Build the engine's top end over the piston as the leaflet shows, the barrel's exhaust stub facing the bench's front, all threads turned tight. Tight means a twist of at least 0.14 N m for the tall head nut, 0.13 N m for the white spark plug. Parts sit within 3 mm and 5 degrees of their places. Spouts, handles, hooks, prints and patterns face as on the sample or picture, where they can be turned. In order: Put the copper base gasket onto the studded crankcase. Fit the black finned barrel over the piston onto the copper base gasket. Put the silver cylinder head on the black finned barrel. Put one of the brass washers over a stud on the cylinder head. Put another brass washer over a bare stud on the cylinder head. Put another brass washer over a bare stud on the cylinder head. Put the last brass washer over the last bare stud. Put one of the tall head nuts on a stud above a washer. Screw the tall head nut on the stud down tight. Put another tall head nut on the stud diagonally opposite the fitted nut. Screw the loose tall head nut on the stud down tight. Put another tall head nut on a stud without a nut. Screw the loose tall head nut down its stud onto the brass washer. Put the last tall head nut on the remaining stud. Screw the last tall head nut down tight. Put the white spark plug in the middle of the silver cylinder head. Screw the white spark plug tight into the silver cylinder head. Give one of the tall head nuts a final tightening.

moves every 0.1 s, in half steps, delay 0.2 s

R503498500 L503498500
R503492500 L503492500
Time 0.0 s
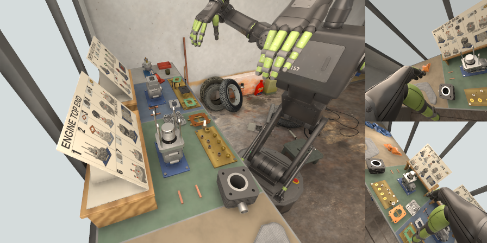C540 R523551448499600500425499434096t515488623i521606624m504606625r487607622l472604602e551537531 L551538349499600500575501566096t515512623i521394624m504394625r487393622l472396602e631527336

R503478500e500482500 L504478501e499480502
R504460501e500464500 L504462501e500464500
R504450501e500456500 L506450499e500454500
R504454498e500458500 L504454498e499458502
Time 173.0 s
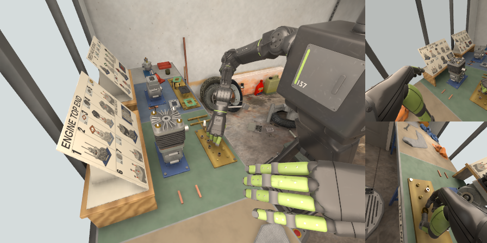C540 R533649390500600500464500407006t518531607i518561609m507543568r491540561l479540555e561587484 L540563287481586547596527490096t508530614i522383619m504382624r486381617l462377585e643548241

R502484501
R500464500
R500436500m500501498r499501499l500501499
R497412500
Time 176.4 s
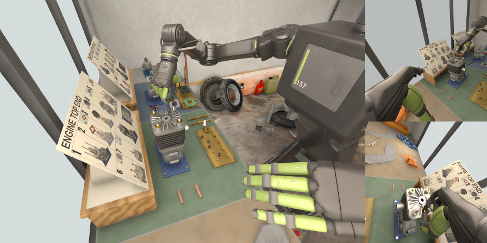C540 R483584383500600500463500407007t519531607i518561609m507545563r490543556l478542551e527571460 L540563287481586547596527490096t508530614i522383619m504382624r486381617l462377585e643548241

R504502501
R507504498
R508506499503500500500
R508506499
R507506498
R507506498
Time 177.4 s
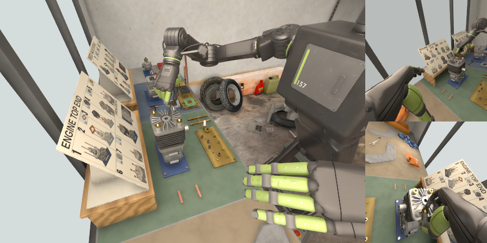C540 R485586382500600501463501407007t519531607i518561609m507545563r490543556l478542551e528573460 L540563287481586547596527490096t508530614i522383619m504382624r486381617l462377585e643548241

R502508501
R502508501
R503506502
R503504502t498508495i501490494
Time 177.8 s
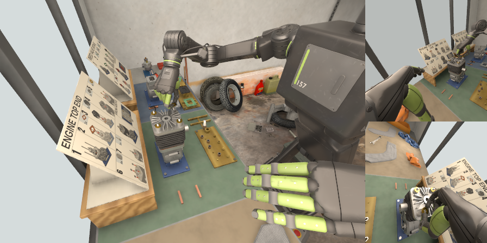C540 R485589382501600502463502407007t519531607i518561609m507545563r490543556l478542551e528574460 L540563287481586547596527490096t508530614i522383619m504382624r486381617l462377585e643548241

R502504501
R500504503t499509495i502489494
R500506503
R502510501
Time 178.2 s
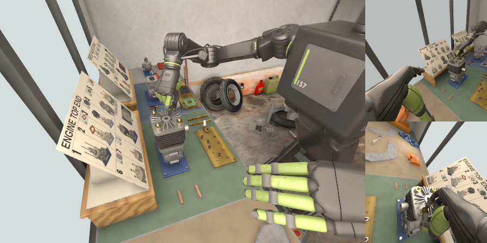C540 R485590382501600502463502407007t517531607i518560608m507545563r490543556l478542551e528574460 L540563287481586547596527490096t508530614i522383619m504382624r486381617l462377585e643548241

R503510502
R503508502
hold
hold
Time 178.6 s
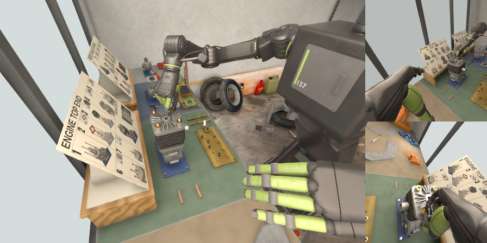C540 R485593382501600502463502407007t517531607i518560608m507545563r490543556l478542551e529575460 L540563287481586547596527490096t508530614i522383619m504382624r486381617l462377585e643548241

hold
Rt500505498i501494497
Rt500501500i500499500
Rt500498500i500502500
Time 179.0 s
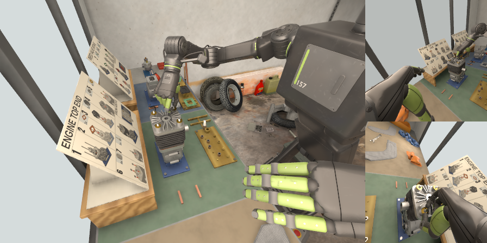C540 R485593382501600502463502407007t517531607i518560608m507545563r490543556l478542551e529575461 L540563287481586547596527490096t508530614i522383619m504382624r486381617l462377585e643548241

Rt500495500i500505500
Rt500493500i499509500m500499503r500499502l500499501
R502498501t500496499i499506499m500499507r500497503l501498505
Rm500498507r500499505l500499503
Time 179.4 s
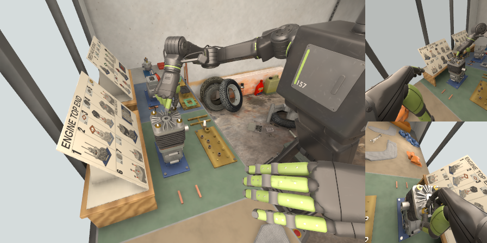C540 R485593382501600502463502407010t517529607i518562608m507545563r490543556l478542551e529575461 L540563287481586547596527490096t508530614i522383619m504382624r486381617l462377585e643548241

Rm500500506r500499503l501498505
Rm500500504r500500502l500500503
Rm500500503r500500502
Rr500500502l500500502
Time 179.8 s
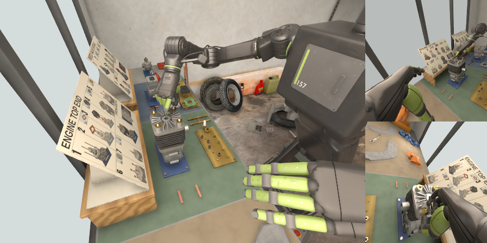C540 R485593382501600502463502407016t517525606i517568608m507543571r490541560l478540555e529575460 L540563287481586547596527490096t508530614i522383619m504382624r486381617l462377585e643548241

Rr500500502
Rr500500502
Rr500500502l501500501
R502494501r500500502
R502484501l501499501
R500470503
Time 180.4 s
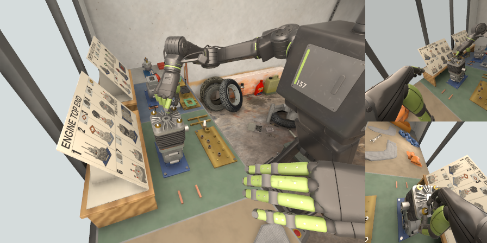C540 R485593382501600502463502407016t517525606i517568608m507543574r490541564l478540559e529575460 L540563287481586547596527490096t508530614i522383619m504382624r486381617l462377585e643548241

R500456503
R502454501r500500501
R503460502
R503474502
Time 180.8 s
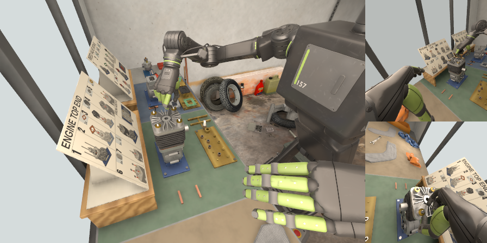C540 R485587382501600502463502407016t517525606i517568608m507543574r490541565l479539560e528573460 L540563287481586547596527490096t508530614i522383619m504382624r486381617l462377585e643548241

hold
R502496501
hold
hold
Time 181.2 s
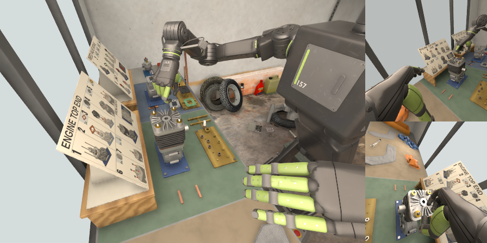C540 R485582382501600502463502407016t517525606i517568608m507543574r490541566l479539560e526571458 L540563287481586547596527490096t508530614i522383619m504382624r486381617l462377585e643548241

Rt500500501i499501502
Rt501494509i498508511
Rt501482517i498522517
Rt501471516i499529513
Rt498471507i501523505
Rt497482500i501514499
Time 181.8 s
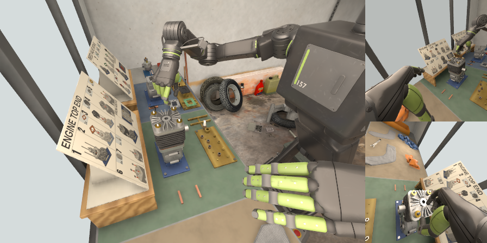C540 R485582382501600502463502407029t518518616i515580620m507543574r490541566l479539560e526571458 L540563287481586547596527490096t508530614i522383619m504382624r486381617l462377585e643548241

Rt497492498
Rt499497499
hold
Rt500502501i500496501
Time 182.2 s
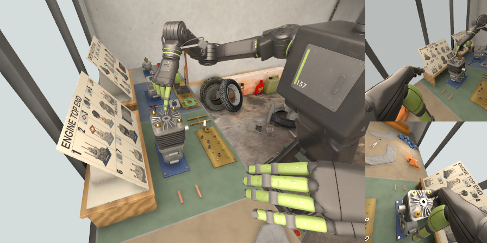C540 R485582382501600502463502407069t516489624i515605624m507543574r490541566l479539560e526571458 L540563287481586547596527490096t508530614i522383619m504382624r486381617l462377585e643548241

Rt500511501i500483502
Rt500512501i500483501
Rt500512500i500487500
Rt500507500i500489500
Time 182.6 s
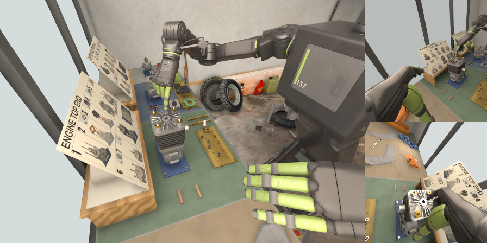C540 R485582382501600502463502407056t515496624i515591626m507543574r490541566l479539560e526571458 L540563287481586547596527490096t508530614i522383619m504382624r486381617l462377585e643548241

Ri500487500
Rt500504498i500488500
Rt500510500i500488500
Rt500512500i500489500
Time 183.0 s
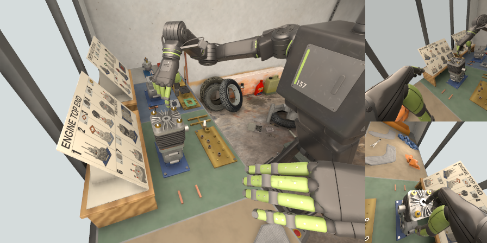C540 R485582382501600502463502407042t515504624i515577625m507543574r490541566l479539560e526571458 L540563287481586547596527490096t508530614i522383619m504382624r486381617l462377585e643548241

Rt500512500i500495500
Rt500510500i500496500
Rt500510500
Ri500499500
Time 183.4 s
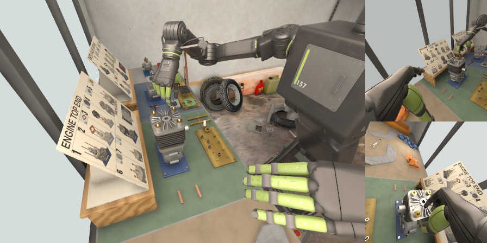C540 R485582382501600502463502407022t515517624i516567626m507543574r490541566l479539560e526571458 L540563287481586547596527490096t508530614i522383619m504382624r486381617l462377585e643548241

Rt500503499i500494498r500500499l500500499
Rt500504500i500499500r500499500l500501500
Rt500504499i500496499
Rt499500501i499502501
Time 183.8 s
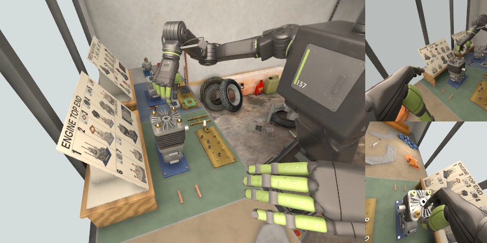C540 R485582382501600502463502407012t515525624i516562625m507543574r490541566l479539559e526571458 L540563287481586547596527490096t508530614i522383619m504382624r486381617l462377585e643548241

Rt500502500i500498500
Rt500500501i500503500l500499500
Rt500502500i500502500
Rr500501500
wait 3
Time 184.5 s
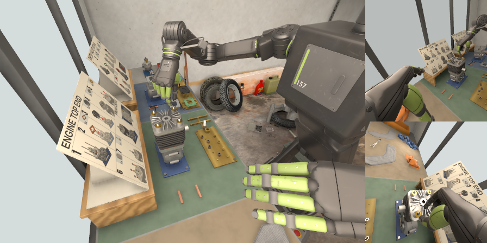C540 R485582382501600502463502407010t515529625i515565625m507543574r490540566l479539560e526571458 L540563287481586547596527490096t508530614i522383619m504382624r486381617l462377585e643548241

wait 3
R511490506500498500500
R523478512500496500500
R548478526499492502500
R574490538499488502500
R582514544498484499500e545502567
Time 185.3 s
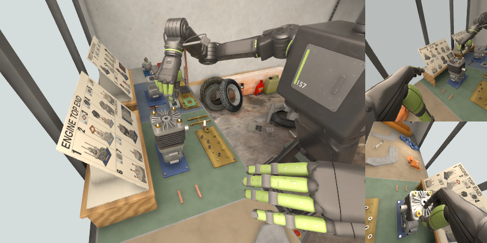C540 R488579383501600502465502406010t515529624i515565625m507543574r490540566l479539560e527570459 L540563287481586547596527490096t508530614i522383619m504382624r486381617l462377585e643548241

R577538543498480499500
R562564534498480499500
R544582525498480499500
R530594520498482499500
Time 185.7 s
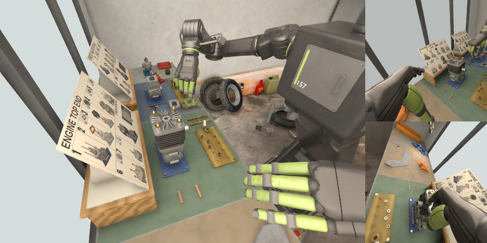C540 R505584392500600501477501403010t515529624i515565625m507543574r490540566l479539560e536570473 L540563287481586547596527490096t508530614i522383619m504382624r486381617l462377585e643548241

R521596516498484499500
R518596513500484500500
R518598513500484500500
R519596514499484502500
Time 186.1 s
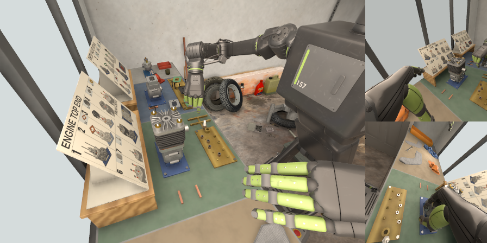C540 R510605396501600500490500400010t515529624i515565625m507543574r490541566l479539560e546574481 L540563287481586547596527490096t508530614i522383619m504382624r486381617l462377585e643548241

R516596515499484502500
R514590511500488500500
R510582507500492500500
R505564504
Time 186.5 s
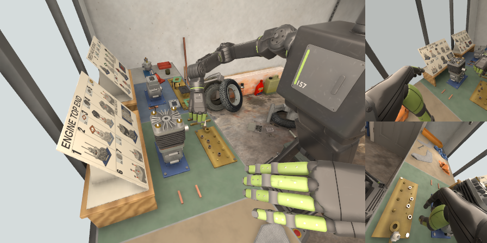C540 R514629399500600500503500400010t515529624i515565625m507543574r490541566l479539560e553580484 L540563287481586547596527490096t508530614i522383619m504382624r486381617l462377585e643548241

R502546501
R503526500
hold
R502498501
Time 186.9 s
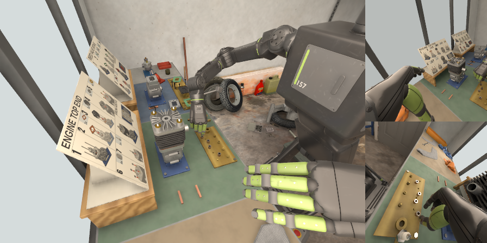C540 R514640399500600500505500400010t515529624i515565625m507543574r490541566l479539560e555584482 L540563287481586547596527490096t508530614i522383619m504382624r486381617l462377585e643548241

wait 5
R500496500
hold
hold
R503510502
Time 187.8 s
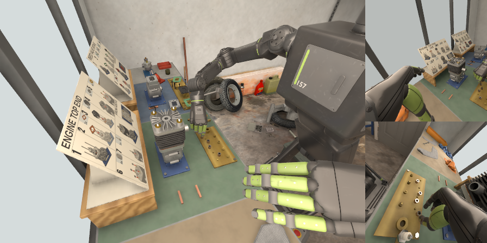C540 R514640399500600500505500400010t515529624i515565625m507543574r490541566l479539560e555584482 L540563287481586547596527490096t508530614i522383619m504382624r486381617l462377585e643548241

R503520502500498500500
R504524501
R503522500
R502520501
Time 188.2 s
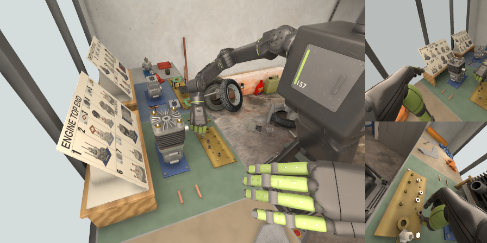C540 R515642399500600500505500400010t515529624i515565625m507543574r490541566l479539560e555585482 L540563287481586547596527490096t508530614i522383619m504382624r486381617l462377585e643548241

R502516501
hold
R502500501
hold
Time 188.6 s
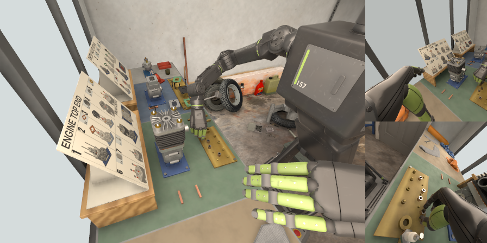C540 R515647399500600500505500400010t515529624i515565625m507543574r490541566l479539560e555587481 L540563287481586547596527490096t508530614i522383619m504382624r486381617l462377585e643548241

hold
Rt500505500i500496500
hold
Rt500505500i500495500
Rt500505500i501495500
Rt500505500i501495500
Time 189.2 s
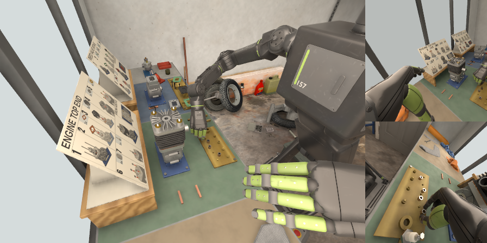C540 R515647399500600500505500400005t515532625i515562625m507543574r490541566l479539560e555587481 L540563287481586547596527490096t508530614i522383619m504382624r486381617l462377585e643548241

Rt500503499i500497499
Rt501509497i501491497m500500498r500500498l500501498
Rt501514494i502486494m500500497r500500497l501500497
Rt502515494i503485494m500500497r500500497l501500497
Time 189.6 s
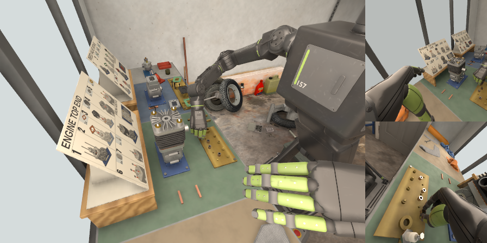C540 R515647399500600500505500400002t515535625i516559626m507543574r490541566l479539560e555587481 L540563287481586547596527490096t508530614i522383619m504382624r486381617l462377585e643548241

Rt502516494i503484494m500500497r500500497l501501497
Rm500500497r500500497l501500497
Rt501516495m500500497r500500497l500500498
Rm500500497r500500497l500500498
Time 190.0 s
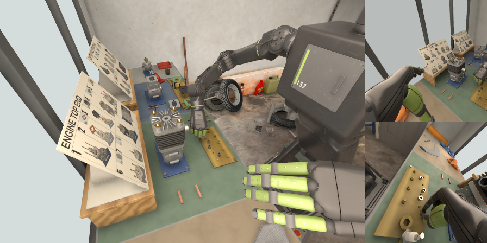C540 R515647399500600500505500400000t515536624i516558625m507543570r490540563l479539556e555587481 L540563287481586547596527490096t508530614i522383619m504382624r486381617l462377585e643548241

R502488501
R502472501t502516495m500500497r500501497l500501498
R502444501
R502416501
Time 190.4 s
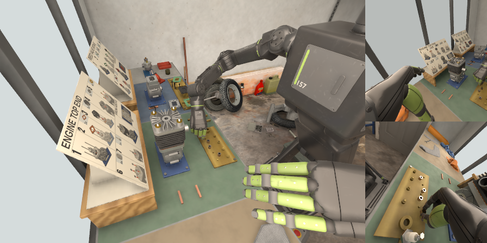C540 R515646399500600500505500400000t515536624i516558625m507544567r490540559l479540554e555587481 L540563287481586547596527490096t508530614i522383619m504382624r486381617l462377585e643548241

R498398499m500501498r499501499l500501499
R494392495500498500500
R487390490
R485390486498496499500t503516494r500501499
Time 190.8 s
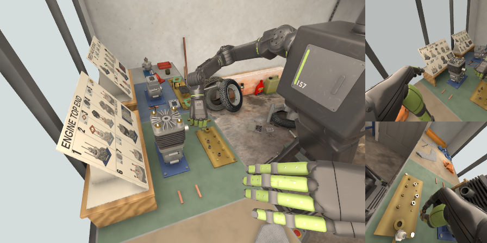C540 R514630399500600500505500400000t515536624i516558625m507544564r490541557l479541552e553581483 L540563287481586547596527490096t508530614i522383619m504382624r486381617l462377585e643548241

R485390486
R482388487500498500500
R480390483500498500500e449476464
R476394479500496500500
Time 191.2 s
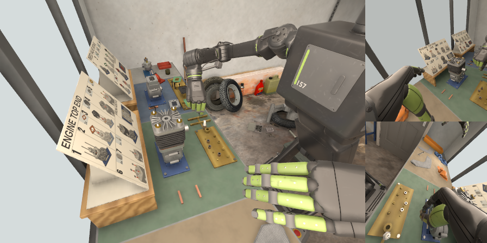C540 R511606396500600499507499400000t516536624i516558625m507545563r490542556l478541551e546577480 L540563287481586547596527490096t508530614i522383619m504382624r486381617l462377585e643548241

R464406468
R447428450502496501500
R434452435
R425478426500498500500
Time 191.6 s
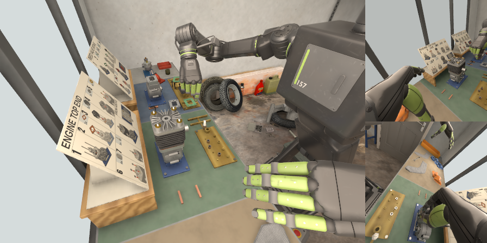C540 R505584391500600499510499400000t516536624i516558625m507545563r490542556l478541551e534572470 L540563287481586547596527490096t508530614i522383619m504382624r486381617l462377585e643548241

R422494424500498500500
R422502424499496502500
R425504426
R431504433
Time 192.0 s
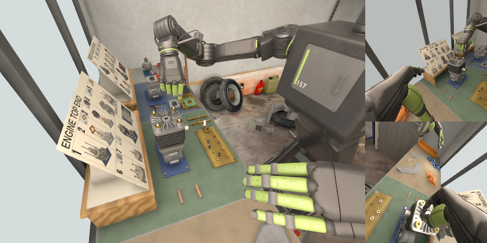C540 R489578375501600500512500401000t516536624i516558625m507545563r490542556l478541551e521568449 L540563287481586547596527490096t508530614i522383619m504382624r486381617l462377585e643548241

R444506448500498503500
R461510466
R478510483
R492504497
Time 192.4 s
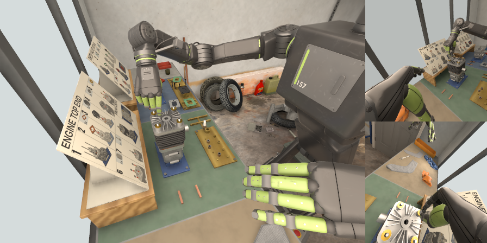C540 R474579360501600500514500401000t516536624i516558625m507545563r490542556l478541551e516562430 L540563287481586547596527491096t508530614i522383619m504382624r486381617l462377585e643548241

hold
R502500504
hold
hold
